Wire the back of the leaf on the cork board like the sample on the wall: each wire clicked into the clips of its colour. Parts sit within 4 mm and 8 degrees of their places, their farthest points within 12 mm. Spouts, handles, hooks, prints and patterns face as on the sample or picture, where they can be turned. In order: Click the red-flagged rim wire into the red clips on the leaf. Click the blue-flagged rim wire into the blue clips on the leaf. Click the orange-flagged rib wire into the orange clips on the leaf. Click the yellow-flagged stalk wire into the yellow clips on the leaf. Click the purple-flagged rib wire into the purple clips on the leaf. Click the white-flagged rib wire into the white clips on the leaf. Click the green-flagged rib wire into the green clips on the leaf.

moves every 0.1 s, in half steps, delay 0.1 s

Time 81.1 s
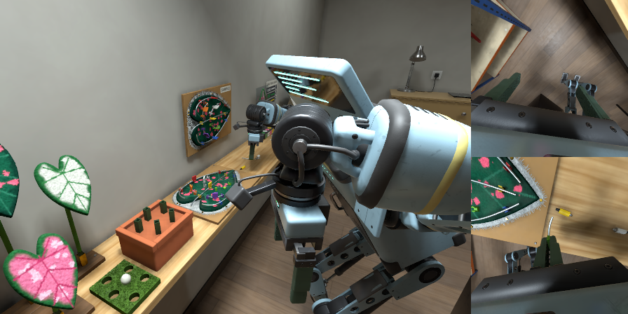C524 R517627518493600500499500600004e571589578 L521585323501600500497500600110e594544304

R418498401499448502500e384494437
R421500400500450500500e390498428
R427500396500450500500e397494417
R432502395499452502500
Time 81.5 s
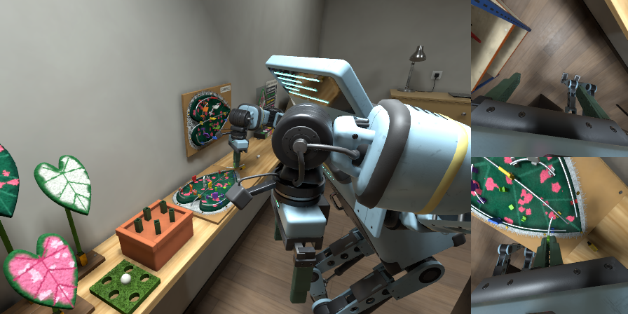C524 R499627496494600497461500592004e545588564 L521585323501600500497500600110e594544304

R447504403499460502500
R462512419501472502500
R480516452501486502500
R491520477
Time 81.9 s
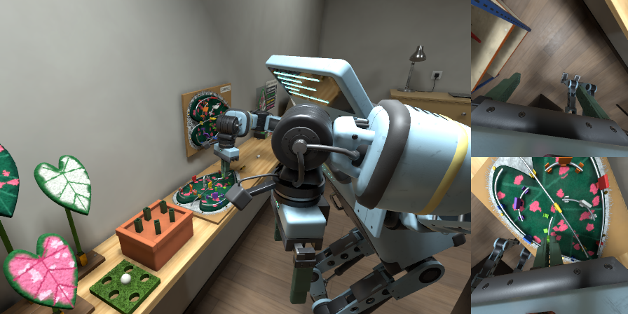C524 R490628477494600495439500579004e528588547 L521585323501600500497500600110e594544304

R498518494498498501500
R500514500
hold
R500504500
